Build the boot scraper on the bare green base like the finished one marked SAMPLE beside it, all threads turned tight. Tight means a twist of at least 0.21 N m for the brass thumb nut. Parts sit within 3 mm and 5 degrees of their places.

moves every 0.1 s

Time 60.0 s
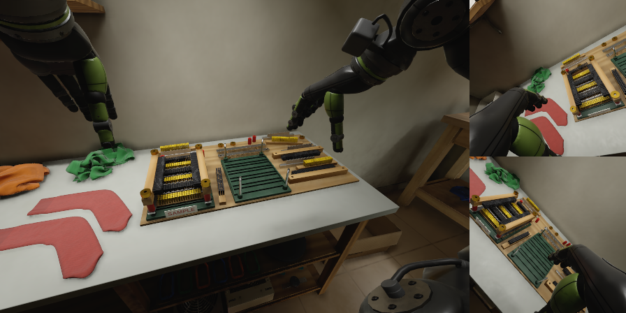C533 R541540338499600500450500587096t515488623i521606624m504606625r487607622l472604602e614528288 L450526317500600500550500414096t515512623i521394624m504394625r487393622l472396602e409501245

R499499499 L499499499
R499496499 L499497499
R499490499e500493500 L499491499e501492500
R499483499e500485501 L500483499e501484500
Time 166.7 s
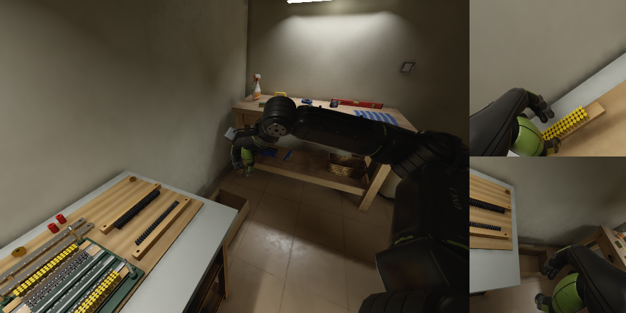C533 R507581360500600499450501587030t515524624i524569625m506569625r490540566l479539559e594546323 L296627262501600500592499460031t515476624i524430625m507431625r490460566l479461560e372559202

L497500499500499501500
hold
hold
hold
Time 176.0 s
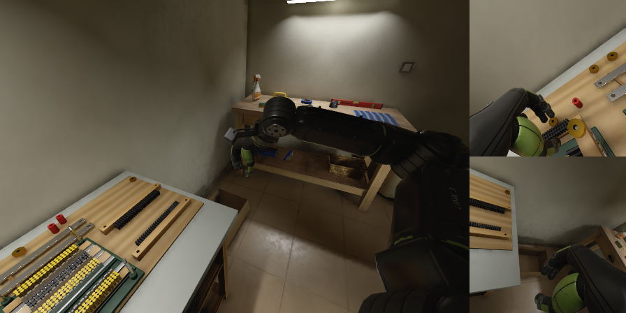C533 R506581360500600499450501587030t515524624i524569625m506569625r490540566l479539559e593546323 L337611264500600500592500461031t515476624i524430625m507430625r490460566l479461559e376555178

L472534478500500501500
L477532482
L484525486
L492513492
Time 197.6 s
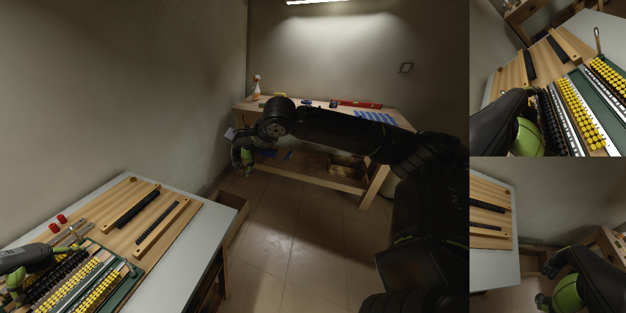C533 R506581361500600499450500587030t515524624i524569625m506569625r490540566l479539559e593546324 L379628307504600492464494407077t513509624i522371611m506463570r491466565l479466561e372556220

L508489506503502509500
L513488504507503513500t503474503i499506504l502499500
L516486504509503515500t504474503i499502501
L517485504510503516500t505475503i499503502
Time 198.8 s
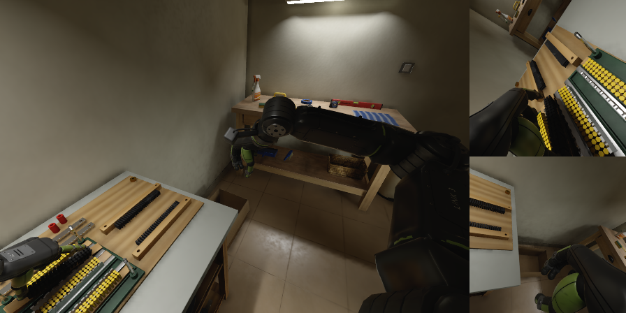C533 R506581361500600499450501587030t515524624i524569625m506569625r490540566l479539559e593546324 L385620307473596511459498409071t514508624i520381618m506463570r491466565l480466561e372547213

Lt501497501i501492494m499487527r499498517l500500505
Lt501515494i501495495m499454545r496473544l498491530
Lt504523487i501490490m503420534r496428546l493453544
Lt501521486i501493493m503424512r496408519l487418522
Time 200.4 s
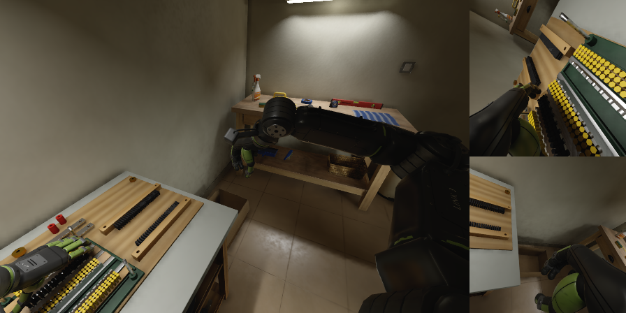C533 R506581360500600499450501587030t515524624i524569625m506569625r490540566l479539559e593546323 L384630309466593514459499409096t515533609i521373610m504372611r487372607l470377586e372551214

L497508501
L498505500
hold
hold
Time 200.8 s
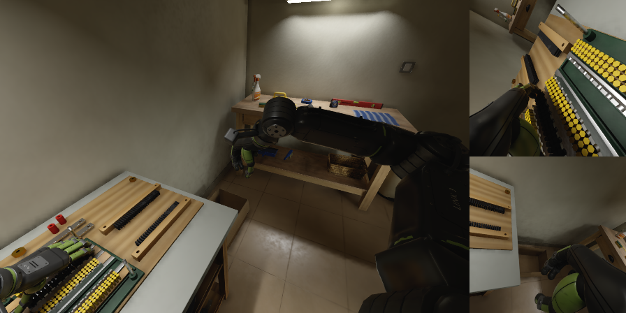C533 R506581360500600499450501587030t515524624i524569625m506569625r490540566l479539559e593546323 L383632309466593514459499409096t515533609i521373610m504372611r487372607l470377586e372552215

hold
L501500500t500498503i500505504m500505504r500505504l501505505
L502501500t500497504
Lt500499501i500506504m500505504r500505504l501504504
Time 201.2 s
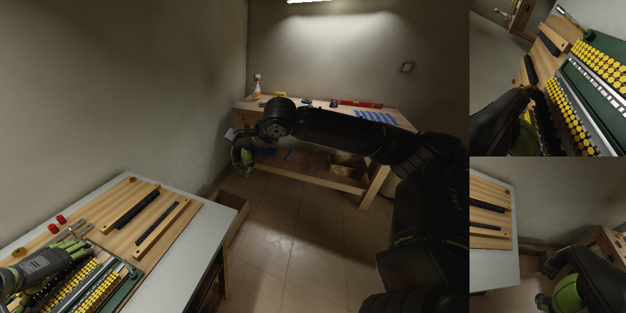C533 R506581360500600499450501587030t515524624i524569625m506569625r490540566l479539559e593546323 L383633309466593514459499409096t515533610i521376612m504376614r487376610l471382591e372553215

Li500501501m500500499r500506504l501503503
Lt501494503i500503502m500500499
Li500503501
Li500504502m500501501r500501501l500501501
hold
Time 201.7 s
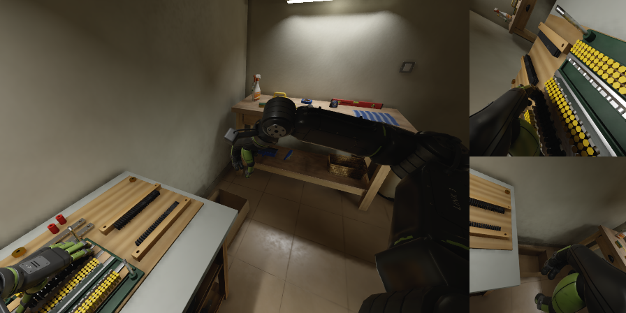C533 R506581360500600499450501587030t515524624i524569625m506569625r490540566l479539559e593546323 L383633309466593514460499409096t515532610i521376612m504376614r487381614l472385594e372553216

Lm500502501
L500498499
L500497499
L500497499
hold
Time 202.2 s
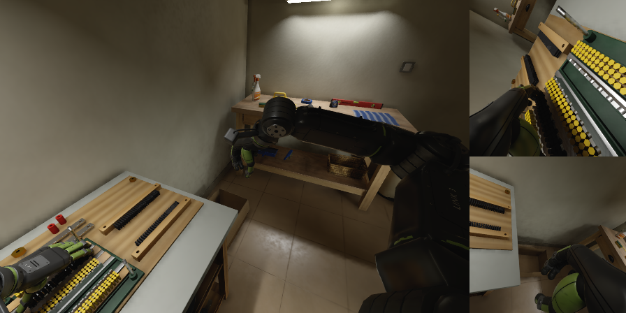C533 R506581360500600499450501587030t515524624i524569625m506569625r490540566l479539559e593546323 L383632309466593514460499409096t515531611i521376613m504377614r487381614l472385594e372552215

L500498499
hold
hold
L501499499499500498500t499497502
L501498500498500495500
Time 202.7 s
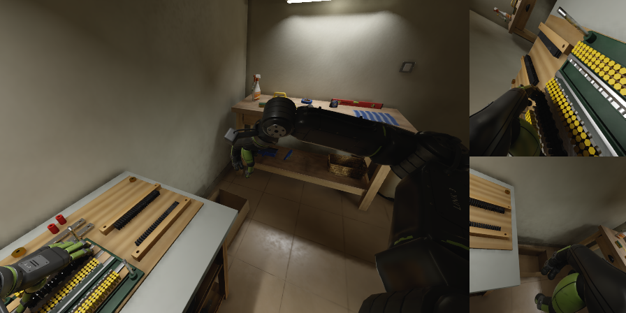C533 R506581360500600499450501587030t515524624i524569625m506569625r490540566l479539559e593546323 L383632309467594513460499409096t515531611i521377613m504377614r487381614l472385594e372552216

L500498500497500494500e500501501
L499498500497500493500
L498499499497500492500
L497499500498500493500
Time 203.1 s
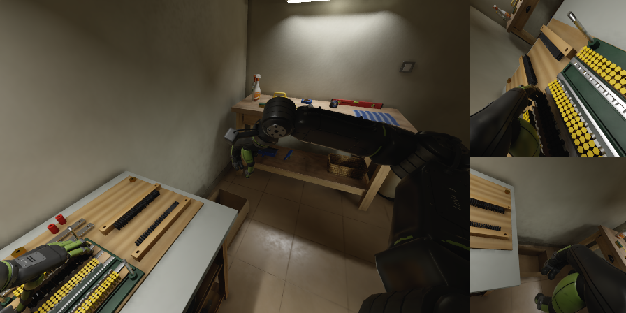C533 R506581360500600499450501587030t515524624i524569625m506569625r490540566l479539559e593546323 L383631309478597508460498409096t515530612i521378613m504378614r487381614l472385594e372552216

L497500501498500493500
L497501501497500493500
L498502500498500495500
L499502500499500497500
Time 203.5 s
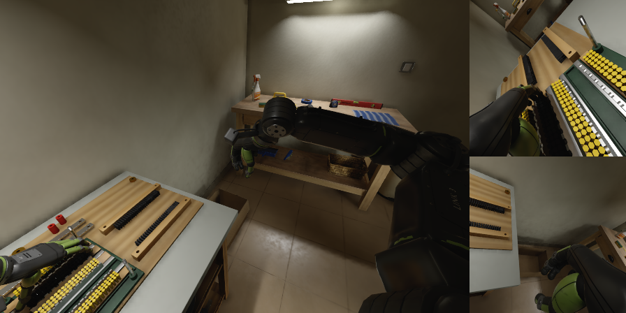C533 R506581360500600499450501587030t515524624i524569625m506569625r490540566l479539559e593546323 L383632310487599504460498409096t515531611i521378613m504378614r487381614l472385594e372553218

L499503500
L499503499e500501501
Le500501500
hold
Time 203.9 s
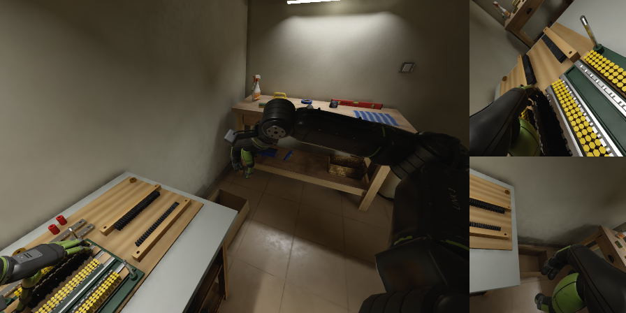C533 R506582360500600499450501587030t515524624i524569625m506569625r490540566l479539559e593547323 L382633310488599503460498408096t516531611i521378613m504378614r487381614l472385594e372554218

hold
L499502499r500501501
Lt498496503i500501501
L500500499500500500500
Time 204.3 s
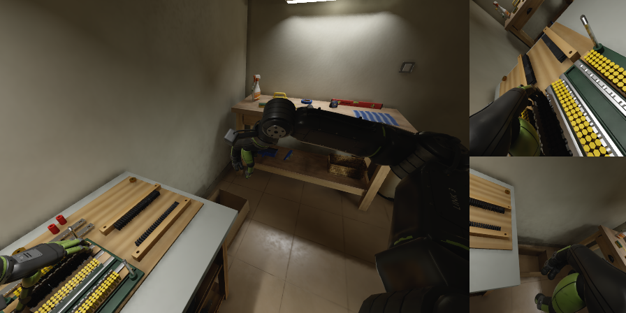C533 R506582360500600499450501587030t515524624i524569625m506569625r490540566l479539559e593547323 L382632310488599503460498408096t516532611i521378613m504378614r487381614l472385594e372554218

L500498500499500501500
L501498500498500500500t498496502i500503501m500501501r500502501l500501501
L501498500498499498500i500504502l500502502
L502499500499498497500r500503502
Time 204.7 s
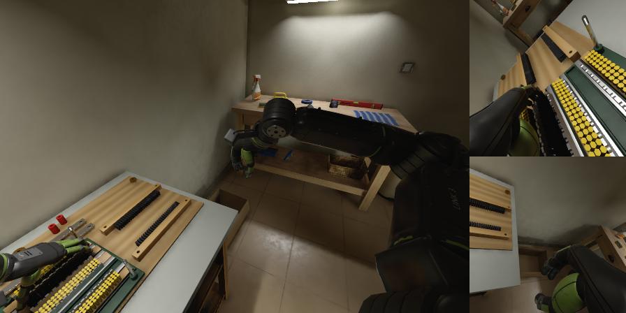C533 R506582360500600499450501587030t515524624i524569625m506569625r490540566l479539559e593547323 L382632310488599500460496408096t515528614i522377613m504378615r488381615l472386595e373553219

Lm500502501
Li499504502
Lt501500500m500501501
hold
hold
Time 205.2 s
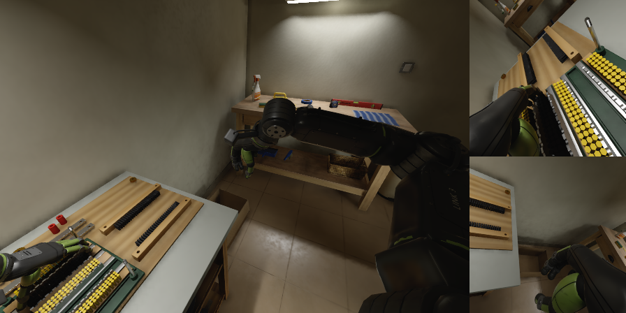C533 R506582360500600499450501587030t515524624i524569625m506569625r490540566l479539559e593547323 L383632310490599500462496408096t515529613i521378614m504379616r488382615l472387596e373554219

L501499499500498501500
L501499499501497502500e501492502
L501499499502497502500
L502500499502497502500t500498501i499504502m500501501r500504502l500501501
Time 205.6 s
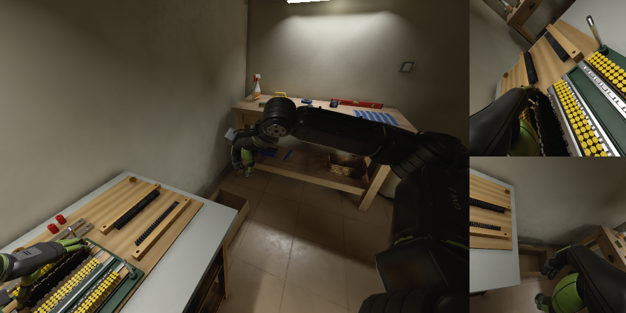C533 R506581360500600499450501587030t515524624i524569625m506569625r490540566l479539559e593546323 L383631310488599502464497407096t514528613i521379614m504380616r488383616l472387596e373551219

L502500498501497502500t501497502i499504503r500501501
L502500498501498502500m500501501e500502500
L501502499502500501500t503498501m500501500e499508498
Li499505502e499508498
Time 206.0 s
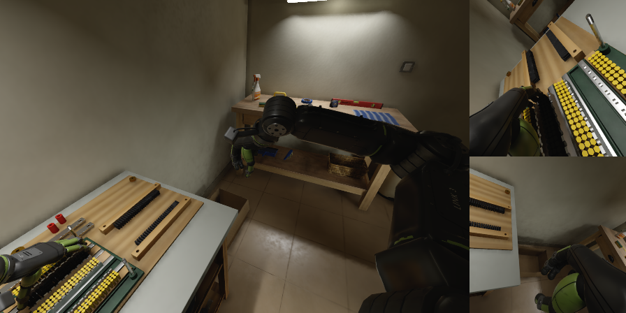C533 R506581360500600499450501587030t515524624i524569625m506569625r490540566l479539559e593546323 L383630310485599503467498406096t513527615i521379615m504381617r487384617l472388597e372551218

L501502500501500500500t504499500
hold
L501502499
hold
Lt502499500i499504502
Lt501500500i500502501
L501502500t500502499i500499499m500499499r500499499l500499499
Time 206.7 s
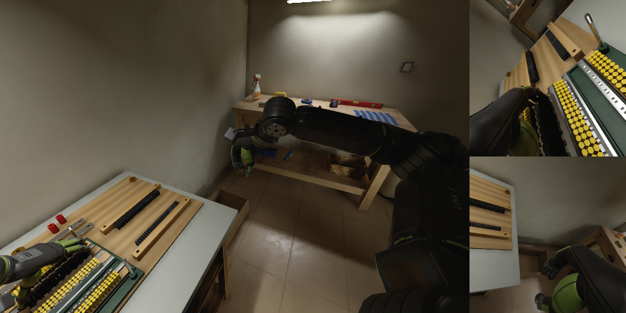C533 R506581360500600499450501587030t515524624i524569625m506569625r490540566l479539559e593546323 L383631310484599503466497406096t514526615i521378614m504381617r487384617l472388597e372551218

Lt500504498i500497498m500497497r500496498l500497497
Lt500506496i500495496m500494496r500494496l500495495
L501498500501500500500t501506494i500495495m500493495r500491493l499492492
L501494500500500501500t502505495i500497497m500494496r500494494l498490490
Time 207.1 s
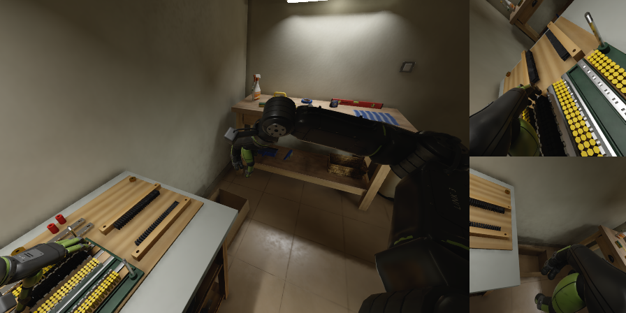C533 R506581360500600499450501587030t515524624i524569625m506569625r490540566l479539559e593546323 L383631310485599503466498406096t513533610i521374610m504376613r487378613l472386595e373551218

L500487499t502502498r500494494
L502484498t501500500r500496496
L508487496502502502500l499496496
L514492493503503506500
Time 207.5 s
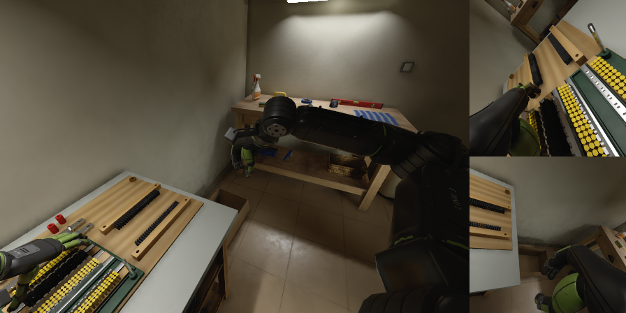C533 R506581360500600499450501587030t515524624i524569625m506569625r490540566l479539559e593546323 L384626310483599504466498406096t515535608i521372609m504372610r487372607l471379588e372549216

L520499488503503508500
L525502487504504509500
L524504487505505509500
L519503490504504507500
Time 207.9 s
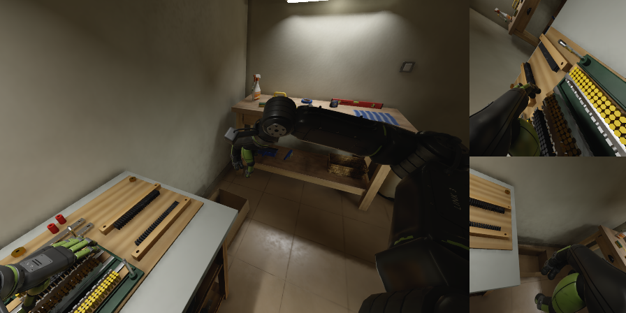C533 R506581360500600499450501587030t515524624i524569625m506569625r490540566l479539559e593546323 L393626305470595512460499408096t515535608i521372609m504372610r487372606l470377585e372550212

L510501495502502504500
hold
L500499499
hold
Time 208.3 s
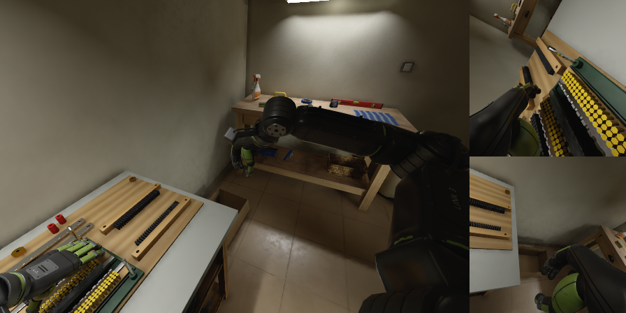C533 R506581360500600499450501587030t515524624i524569625m506569625r490540566l479539559e593546323 L396627304467593514459499409096t515535608i521372609m504372610r487372606l470377585e372551212

L500500498t500499501i500501501r500501501l500501501
L498506498m500500501
L496512498
L495513499
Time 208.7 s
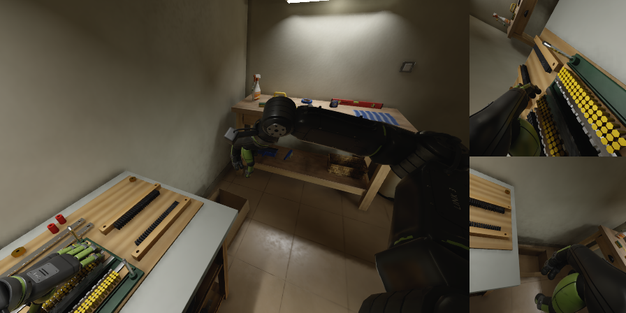C533 R506581360500600499450501587030t515524624i524569625m506569625r490540566l479539559e593546323 L394630304467593514459499409096t515534609i521373610m504372611r487373607l470378586e372553212

L496510501
L498505501
L500501499
hold
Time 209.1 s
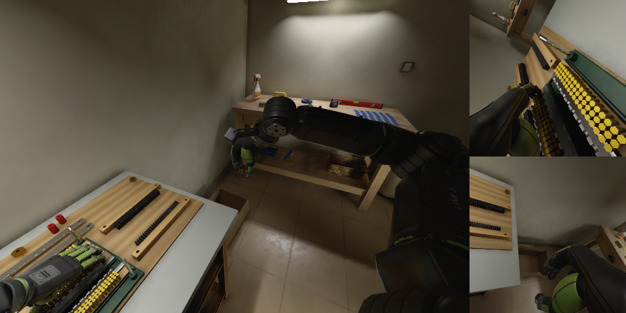C533 R506581360500600499450501587030t515524624i524569625m506569625r490540566l479539559e593546323 L394633304467593514458499409096t515534609i521373610m504372611r487373607l470378586e372554213

hold
L499500500501499499500i500506504m500506504r500505504l501502503
hold
Li500501500m500506504r500505504
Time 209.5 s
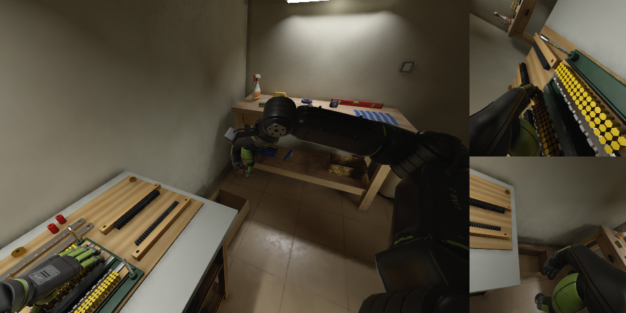C533 R506581360500600499450501587030t515524624i524569625m506569625r490540566l479539559e593546323 L393633304468594514459500409096t515535608i521376612m504377614r487377611l471379589e372555212

L499500499500499500500t500497502i500501500m500500499r500504504l501505505
L499500499t500493504i500502501m500500499
L500499499500500500500
Lr500501500
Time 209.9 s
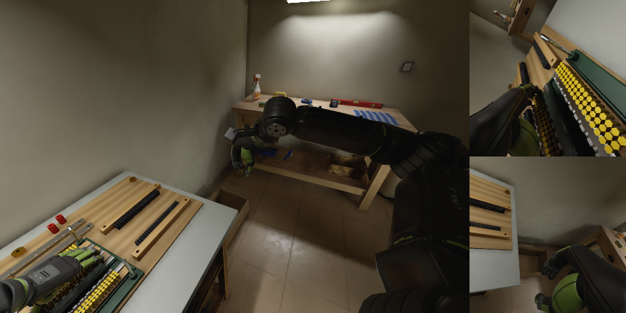C533 R506581360500600499450501587030t515524624i524569625m506569625r490540566l479539559e593546323 L393633304468594514460499408096t515533609i522375611m504376613r487381614l472384593e372555213

Lt500496503i499504502m500502501
L500499500
L500498500
L500497499
L500496499
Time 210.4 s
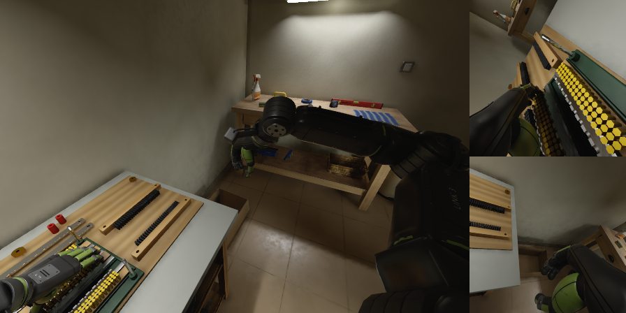C533 R506581360500600499450501587030t515524624i524569625m506569625r490540566l479539559e593546323 L393632304468594514460499408096t515532610i521376611m504376614r487381614l472384593e372554213

L500496499500500498500
L501496499498500497500
L500497499497500495500t500498501
L500498499497499494500
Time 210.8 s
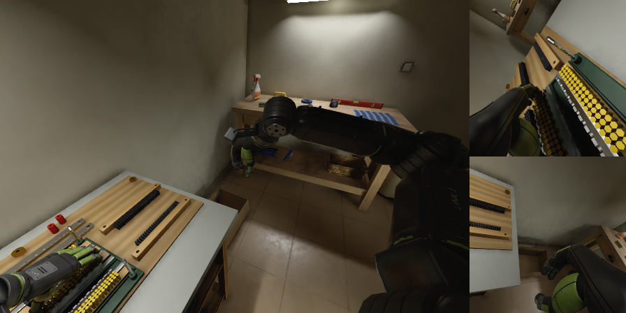C533 R506581360500600499450501587030t515524624i524569625m506569625r490540566l479539559e593546323 L394631304473596510460498408096t515531611i521377612m504377614r487381614l472384593e372552213

L499499499497499493500i500502502
L498499500497499492500i500503502
L497499500497499493500t500498501m500501500
L497499500497499493500t500497502i499504502m500502501
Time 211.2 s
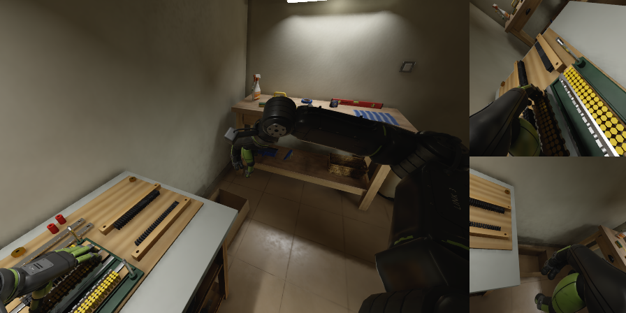C533 R506581360500600499450501587030t515524624i524569625m506569625r490540566l479539559e593546323 L393631304483599505461498408096t515530611i522378613m504377614r487381614l472384593e372550214

L498501500498499495500
L498501499500499497500i499504502
L499501499t500500501i499502501m500501500
Lt499501500
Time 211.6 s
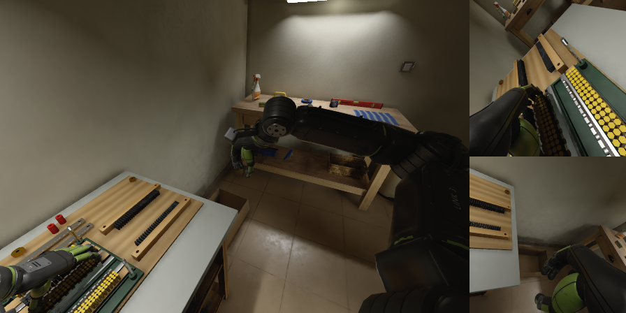C533 R506581360500600499450501587030t515524624i524569625m506569625r490540566l479539559e593546323 L393631305487599503462498407096t515531611i521378613m504378614r487381614l472384593e372550215

Lt499500500r500501501l500501501
Lm500500501
Lt500498501
L499498499501500498500
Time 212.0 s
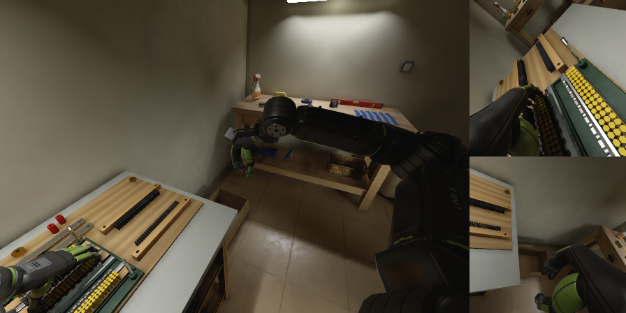C533 R506581360500600499450501587030t515524624i524569625m506569625r490540566l479539559e593546323 L393631304488599504462499407096t515531611i521378613m504378615r487381614l472385594e372550215

L499497499501501497500
L500498499501502497500
L501499499501503498500
L501499499501503498500
